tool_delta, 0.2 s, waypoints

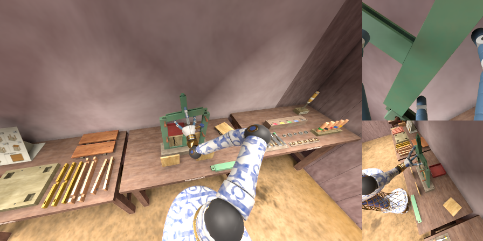R 26 532 616, -22 -31 93, 0 95 32, 142, tips 0 -82 146, 69 37 148, -71 39 147. Base. Head -10 43. Camera 942, 0 68 73, 100 0 0

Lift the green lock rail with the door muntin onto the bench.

R499499487493502502500t500500500i501504499m500502500 B500500500
